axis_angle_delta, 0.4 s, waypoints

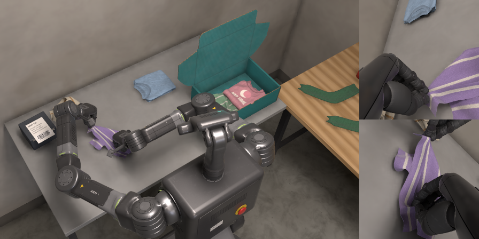R 477 85 13, 2 0 -100, 100 1 2, 0, tips 16 53 115, 23 59 124, 4 59 123, -12 61 122, -28 62 109. L 632 139 67, 0 0 -100, -47 88 1, 0, tips 16 -36 125, 22 -49 125, 4 -47 126, -13 -47 121, -27 -49 109. Base. Camera -447 487 1560, 48 -36 -80, -57 -82 3

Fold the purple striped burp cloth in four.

right position: 0.3 0.0 -0.1; rotation: -0.26 0.96 -0.06 0.4; thumb: 0.4 1.9 -1.1; index: -0.3 -2.4 -0.9; middle: 0.0 -1.2 -0.3; ring: 0.0 -0.7 0.0; little: 0.0 -0.7 0.0
left position: 0.1 0.1 0.1; rotation: 0.32 -0.93 0.16 0.2; thumb: 0.5 -4.6 -2.7; index: -0.4 2.6 -1.5; middle: 0.1 1.4 -0.8; ring: 0.0 0.0 0.0; little: 0.0 0.0 0.0
base: 0.0 0.0 0.0
